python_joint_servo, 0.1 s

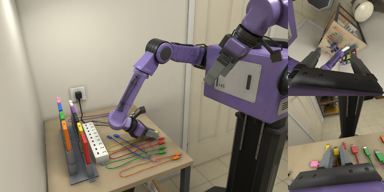R joints 110 -7 -4 78 44 -107 33, 384 -212 806, -82 5 -57, 6 100 0, 27. L joints 153 60 68 128 -20 -82 18, 349 98 1160, 17 -48 -86, 94 34 0, 94. Torso joints 705. Base. Camera 835 520 1343, -45 -81 -37, -87 50 -3
right.servo_j([1.917, -0.121, -0.065, 1.356, 0.772, -1.861, 0.583])
right.gripper.move(0.027)
left.servo_j([2.668, 1.053, 1.189, 2.230, -0.349, -1.428, 0.318])
left.gripper.move(0.094)
torso.move(0.705)
base.move(0.000, 0.000, 0.000)

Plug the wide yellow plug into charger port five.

right.servo_j([1.903, -0.122, -0.067, 1.354, 0.762, -1.835, 0.569])
